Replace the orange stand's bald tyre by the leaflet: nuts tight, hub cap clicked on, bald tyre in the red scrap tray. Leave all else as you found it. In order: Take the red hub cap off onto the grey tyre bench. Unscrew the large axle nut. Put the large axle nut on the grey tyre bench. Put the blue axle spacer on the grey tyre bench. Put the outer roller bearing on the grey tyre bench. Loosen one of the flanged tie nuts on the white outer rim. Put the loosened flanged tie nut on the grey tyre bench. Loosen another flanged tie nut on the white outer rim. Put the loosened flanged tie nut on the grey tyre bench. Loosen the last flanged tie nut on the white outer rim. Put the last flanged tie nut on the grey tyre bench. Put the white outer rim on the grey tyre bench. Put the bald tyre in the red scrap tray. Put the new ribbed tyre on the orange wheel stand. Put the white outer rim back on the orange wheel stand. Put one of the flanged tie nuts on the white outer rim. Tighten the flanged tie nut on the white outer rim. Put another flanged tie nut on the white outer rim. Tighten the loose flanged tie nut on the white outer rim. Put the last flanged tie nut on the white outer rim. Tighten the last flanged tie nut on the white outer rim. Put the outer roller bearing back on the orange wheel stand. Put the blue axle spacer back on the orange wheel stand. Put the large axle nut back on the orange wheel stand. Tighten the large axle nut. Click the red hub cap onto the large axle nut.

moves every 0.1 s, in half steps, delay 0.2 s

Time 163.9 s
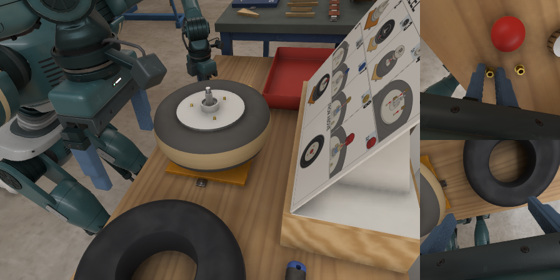C540 R463569326500600500469500405110e390523310 L484631463501600500551500414017e466550532

L500462500500506500500
L500426500500514500500
L501398498500518500500
L500388496500522500500e484460505
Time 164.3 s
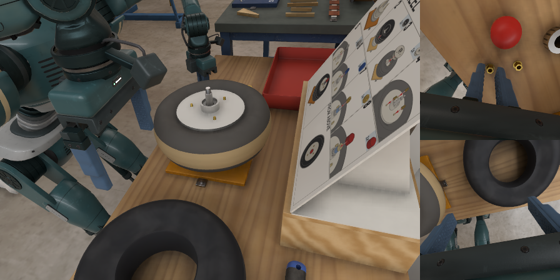C540 R463569326500600500469500405110e390523310 L483625463501600500549500413017e465549532

L502388479500524500500e496452486
L504396459502524501540e512448465
L505416430502524501540e528450438
L508434409500524500540e537450418
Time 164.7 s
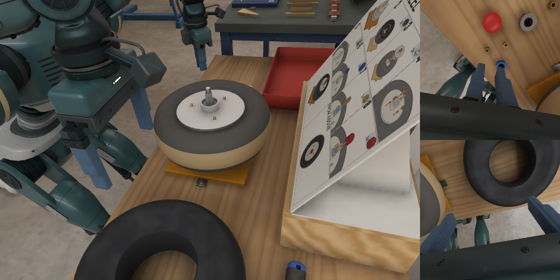C540 R463569327500600500469500405110e390523310 L484602460501600500534499406017e462542533

L510450396500524500533e540456403
L511458390500524500500e536464397
L510462388499524502500e529470393
L512462388498524499500
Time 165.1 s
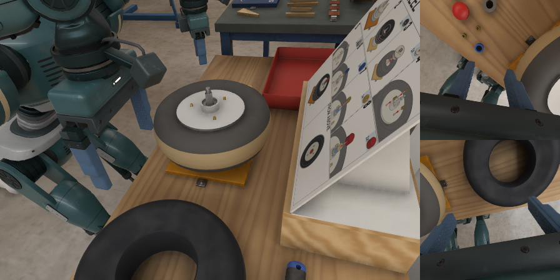C540 R463569326500600500469500405110e390523310 L485589441501600500517500401051e469531517

L511462390498524499500
L511462390500524500500
L511462390500522500500
L510468392498522499500
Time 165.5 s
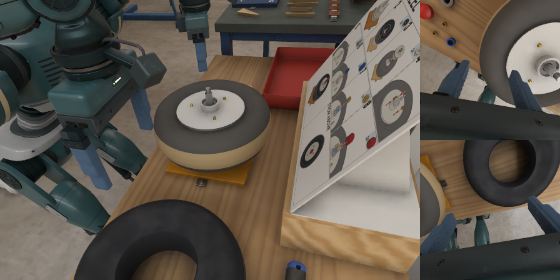C540 R463569326500600500469500405110e390523310 L487581418500600500499500400062e474526495

L509496403498524499500
L509528419498524499500
L506562454498522499500
L504580484498518499500
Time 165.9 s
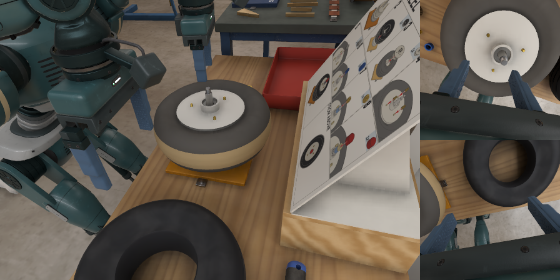C540 R463569326500600500469500405110e390523310 L489577396500600500482500402062e474526472

L500580500500514500500
L501562503500510500500
L499534502
L500512500498502499500
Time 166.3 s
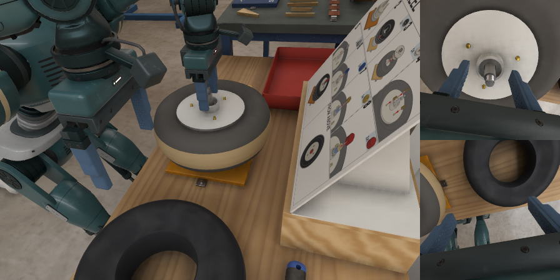C540 R463569326500600500469500405110e390523310 L490592392500600500470500404062e476533466

L500500500
L502500501500500500460
L502498501500500500460
L500500500500500500460
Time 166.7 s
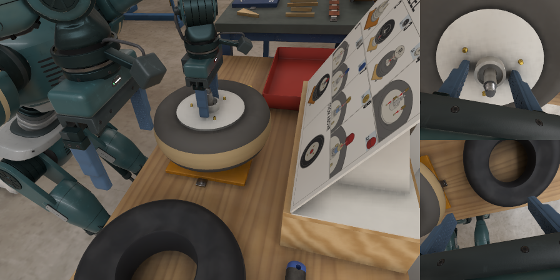C540 R463569326500600500469500405110e390523310 L490595393500600500469500405061e477535467

L500500500500500500460
L500500500500500500490
L500500500500500500490
L500500500500500500490
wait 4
L500472500
L500444500
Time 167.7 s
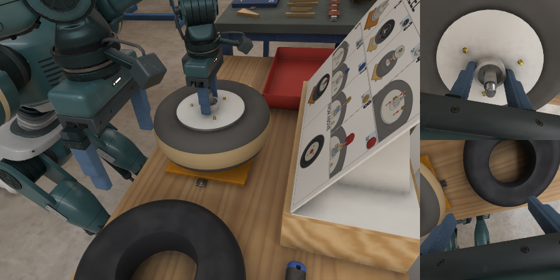C540 R463569326500600500469500405110e390523310 L490595393500600500469500405044e477535467

L500418500e483460498
L498408499
L500404500
L500408504
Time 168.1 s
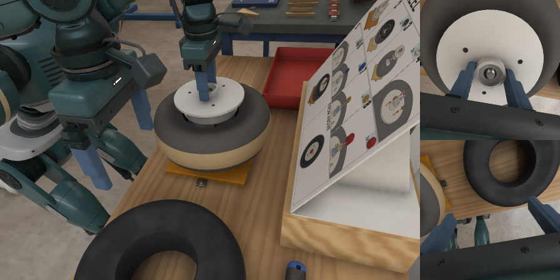C540 R463569326500600500469500405110e390523310 L490584393500600500469500405044e476531467

L508426532
L517448561
L527486589
L530516602
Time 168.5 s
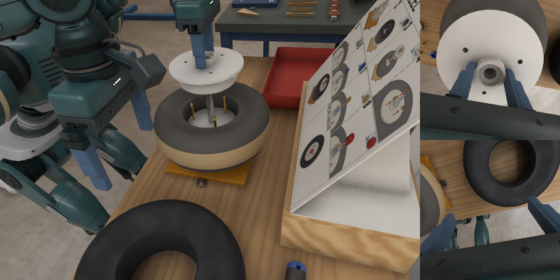C540 R463569326500600500469500405110e390523310 L492566399500600500469500405044e472523471

L531534607
L531536607
L531534607e499522597
L531532604e492522593
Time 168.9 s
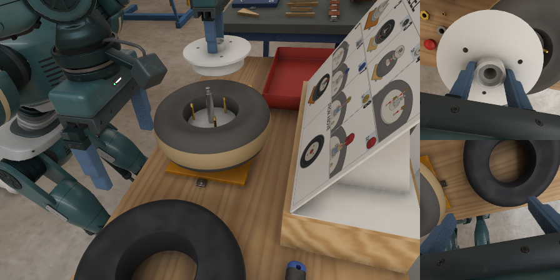C540 R463569326500600500469500405110e390523310 L498572421500600499469500405044e475527492

L531532607e487526588
R502502505500500500487 L531534607e484532586
R511510526 L531534607e479532582
R523520551 L531534604e476532575
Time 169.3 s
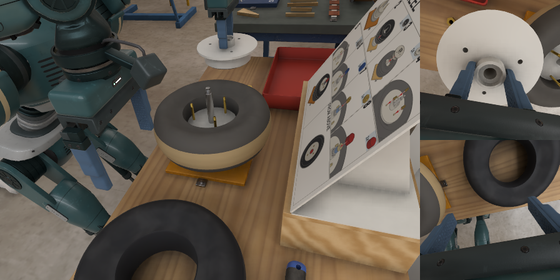C540 R463569327500600500469500405104e390523310 L505580443500600500469500405044e473533511

R533528570 L531534604e471532571
R538530579 L531534607e470532565
R537532583 L531534607
R539532584 L531536604
